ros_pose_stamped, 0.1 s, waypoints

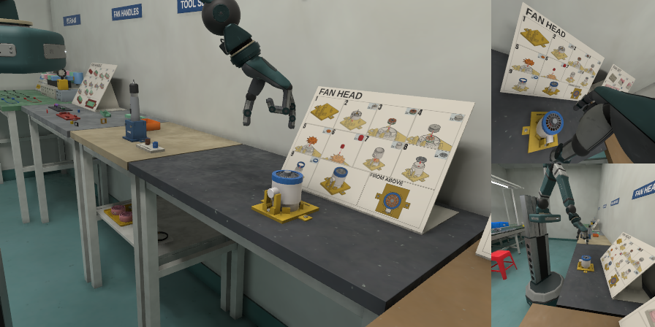R 584 -92 208, -2 4 -100, 97 -25 -3, 56, tips 16 -1 125, 15 96 125, 7 43 74. Base. Camera 321 -860 343, 26 93 -27, 97 -26 4
pose: {position: {x: 0.5840, y: -0.0923, z: 0.2080}, orientation: {x: -0.792, y: -0.611, z: -0.004, w: 0.024}}
gripper: {position: 0.0559}
thumb: {thumb_x: 0.0156, thumb_y: -0.0014, thumb_z: 0.1247}
index: {index_x: 0.0149, index_y: 0.0955, index_z: 0.1254}
middle: {middle_x: 0.0065, middle_y: 0.0434, middle_z: 0.0737}
base: {forward: 0.0000, left: 0.0000, turn_left: 0.000}

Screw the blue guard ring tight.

finished: true
